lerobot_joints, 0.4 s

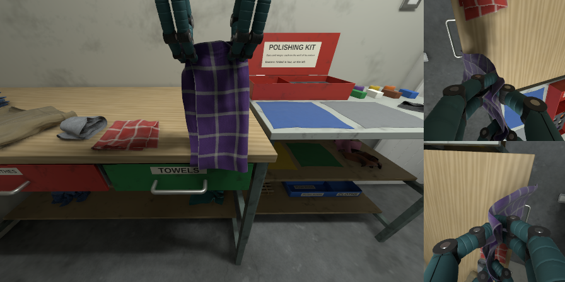R joints 113 48 -92 95 95 -66 -118, 533 -48 1039, 31 12 -94, -94 -14 -32, 0, tips 0 -8 143, 12 5 144, -12 5 145. L joints 104 47 -78 96 -94 76 65, 530 46 1039, 32 -10 -94, 94 -12 33, 0, tips 0 5 147, 12 -4 147, -12 -5 148. Torso joints 480. Base. Head 0 33. Camera 197 0 1055, 84 0 -54, 0 -100 0
{"right_j1.pos": 113.3, "right_j2.pos": 48.2, "right_j3.pos": -91.9, "right_j4.pos": 95.1, "right_j5.pos": 95.1, "right_j6.pos": -66.0, "right_j7.pos": -118.0, "right_grip.pos": 0, "right_thumb_x.pos": 0.0, "right_thumb_y.pos": -7.6, "right_thumb_z.pos": 142.6, "right_index_x.pos": 11.5, "right_index_y.pos": 4.9, "right_index_z.pos": 144.3, "right_middle_x.pos": -11.5, "right_middle_y.pos": 4.6, "right_middle_z.pos": 144.8, "left_j1.pos": 103.9, "left_j2.pos": 46.9, "left_j3.pos": -78.1, "left_j4.pos": 95.9, "left_j5.pos": -93.8, "left_j6.pos": 76.3, "left_j7.pos": 64.9, "left_grip.pos": 0, "left_thumb_x.pos": 0.0, "left_thumb_y.pos": 4.5, "left_thumb_z.pos": 146.6, "left_index_x.pos": 11.5, "left_index_y.pos": -4.0, "left_index_z.pos": 147.3, "left_middle_x.pos": -11.5, "left_middle_y.pos": -5.5, "left_middle_z.pos": 147.7, "t1.pos": 480.2, "forward.pos": 0.0, "left.pos": 0.0, "turn_left.pos": 0.0, "pan.pos": 0.0, "tilt.pos": 33.0}

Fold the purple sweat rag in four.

{"right_j1.pos": 111.6, "right_j2.pos": 45.4, "right_j3.pos": -91.2, "right_j4.pos": 87.4, "right_j5.pos": 96.1, "right_j6.pos": -66.5, "right_j7.pos": -123.5, "right_grip.pos": 0, "right_thumb_x.pos": 0.0, "right_thumb_y.pos": 6.5, "right_thumb_z.pos": 135.3, "right_index_x.pos": 11.5, "right_index_y.pos": -6.0, "right_index_z.pos": 139.1, "right_middle_x.pos": -11.5, "right_middle_y.pos": -7.1, "right_middle_z.pos": 139.5, "left_j1.pos": 103.4, "left_j2.pos": 44.3, "left_j3.pos": -78.0, "left_j4.pos": 88.2, "left_j5.pos": -93.0, "left_j6.pos": 76.0, "left_j7.pos": 59.4, "left_grip.pos": 0, "left_thumb_x.pos": 0.0, "left_thumb_y.pos": -18.9, "left_thumb_z.pos": 133.0, "left_index_x.pos": 11.5, "left_index_y.pos": 14.2, "left_index_z.pos": 137.9, "left_middle_x.pos": -11.5, "left_middle_y.pos": 13.9, "left_middle_z.pos": 137.9, "t1.pos": 480.2, "forward.pos": 0.1, "left.pos": 0.0, "turn_left.pos": 0.0, "pan.pos": 0.0, "tilt.pos": 33.0}
